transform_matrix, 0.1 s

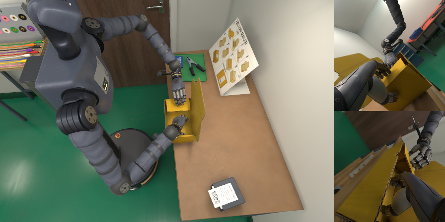R 461 -86 867, 45 0 -89, 5 100 2, 66, tips 14 7 124, 19 88 125, 4 89 125, -13 90 121, -27 92 108. L 456 61 930, 15 -60 -79, 16 80 -58, 58, tips 15 -11 124, 21 -85 125, 4 -84 125, -12 -82 121, -26 -82 111. Base. Camera 361 -575 1901, 2 51 -86, 99 -10 -4
right matrix: -0.893 0.046 0.447 0.461 0.051 0.999 -0.001 -0.086 -0.446 0.022 -0.895 0.867; gripper: 0.066; thumb: 0.014 0.007 0.124; index: 0.019 0.088 0.125; middle: 0.004 0.089 0.125; ring: -0.013 0.090 0.121; little: -0.027 0.092 0.108
left matrix: -0.976 0.156 0.149 0.456 0.037 0.802 -0.596 0.061 -0.213 -0.577 -0.789 0.930; gripper: 0.058; thumb: 0.015 -0.011 0.124; index: 0.021 -0.085 0.125; middle: 0.004 -0.084 0.125; ring: -0.012 -0.082 0.121; little: -0.026 -0.082 0.111
base: 0.000 0.000 0.000

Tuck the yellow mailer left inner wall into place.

right matrix: -0.898 0.047 0.437 0.462 0.043 0.999 -0.019 -0.089 -0.437 0.002 -0.899 0.859; gripper: 0.068; thumb: 0.015 0.006 0.125; index: 0.021 0.089 0.126; middle: 0.004 0.088 0.125; little: -0.028 0.092 0.108
left matrix: -0.949 0.170 0.265 0.463 0.037 0.895 -0.444 0.060 -0.313 -0.412 -0.856 0.922; gripper: 0.052; thumb: 0.015 -0.014 0.124; index: 0.021 -0.084 0.125; middle: 0.004 -0.079 0.125; ring: -0.012 -0.077 0.121; little: -0.027 -0.086 0.109
